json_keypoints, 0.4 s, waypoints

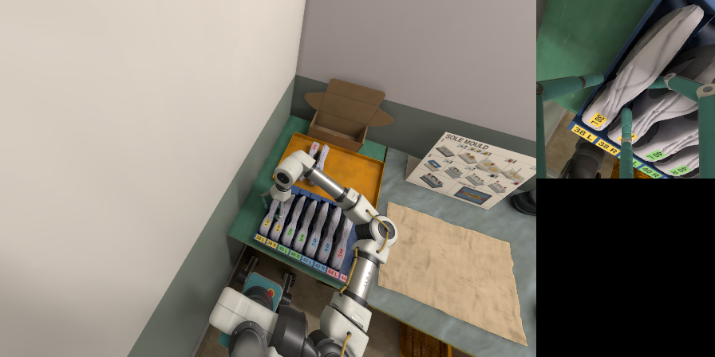R 453 96 79, -22 6 -97, 9 -99 -8, 53, tips 0 -39 199, 25 16 199, -26 16 199. Base. Camera 228 22 903, 40 18 -90, 41 -91 0
{"arm": {"points": [479.8, 89.7, 195.9, 449.6, 132.6, 81.9, 456.2, 60.1, 76.3], "thumb": [0.0, -38.7, 199.4], "index": [24.5, 16.1, 198.6], "middle": [-25.7, 16.5, 198.8]}, "base": [0.0, 0.0, 0.000]}

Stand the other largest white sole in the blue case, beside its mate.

{"arm": {"points": [487.9, 86.6, 254.2, 461.6, 132.6, 139.9, 462.0, 55.9, 134.8], "thumb": [0.0, -34.9, 199.3], "index": [29.6, 17.3, 198.8], "middle": [-29.1, 18.0, 199.0]}, "base": [0.0, -0.1, 0.000]}
